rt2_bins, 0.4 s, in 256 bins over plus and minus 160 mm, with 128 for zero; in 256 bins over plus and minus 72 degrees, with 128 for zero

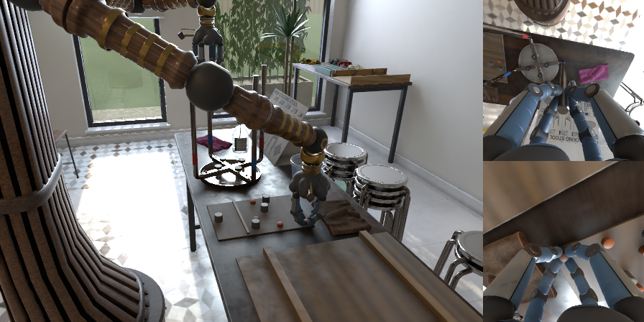R 784 -276 25, 0 0 -100, -34 94 0, 15, tips 0 -17 178, 18 0 178, 0 18 178, -17 0 178. L 571 314 424, 0 0 -100, -82 57 0, 14, tips 0 16 179, 17 1 179, 1 -17 180, -17 0 179. Base. Camera 301 -1199 685, 24 88 -40, 96 -26 1

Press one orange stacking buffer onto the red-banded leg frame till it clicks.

0 128 128 142 128 128 128 254 128 128 128 128 128 128 128 128 128 128 128 128 128 128 128 128 128 128 255 128 128 128 128 128 128 128 128 128 128 128 128 128 128 128
